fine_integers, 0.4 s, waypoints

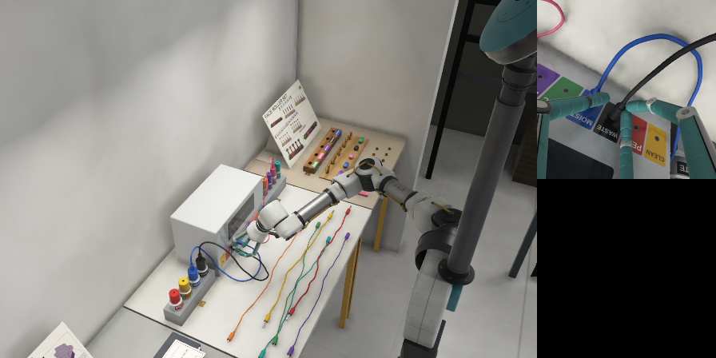R 731 -164 924, 50 1 -87, -4 100 -1, 17, tips 0 -31 200, 6 3 199, -6 3 200. Base. Camera -9 978 2341, 37 -69 -62, -88 -47 0
73103,-16402,92434,-487,26213,25,1730,0,-3138,19994,595,313,19946,-620,335,20012,0,0,0

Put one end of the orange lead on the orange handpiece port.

69168,-19077,99922,2625,25989,-739,1492,0,-3145,19991,542,367,19928,-402,207,19879,14,1,4
